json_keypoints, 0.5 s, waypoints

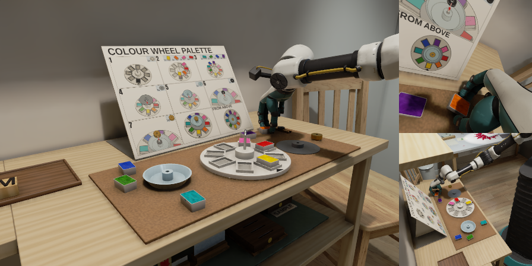R 417 -669 26, 0 0 -100, 60 -80 0, 35, tips 15 21 124, 24 72 125, 7 72 125, -10 40 66, -22 39 60. Base. Camera 236 162 256, 43 -86 -29, -89 -45 -1
{"arm": {"points": [416.5, -669.1, 146.3, 399.9, -647.2, 26.3, 433.2, -691.4, 26.4], "thumb": [14.8, 21.5, 124.1], "index": [23.6, 71.7, 125.3], "middle": [6.5, 71.8, 125.2], "ring": [-10.1, 40.5, 66.3], "little": [-21.6, 38.8, 59.8]}, "base": [0.0, 0.0, 0.000]}

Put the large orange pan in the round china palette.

{"arm": {"points": [416.7, -669.1, 146.3, 403.9, -652.2, 26.2, 429.6, -686.3, 26.3], "thumb": [15.5, 31.5, 122.7], "index": [23.1, 64.5, 124.4], "middle": [6.0, 65.0, 124.3], "ring": [-10.2, 40.5, 65.3], "little": [-21.5, 38.8, 59.2]}}
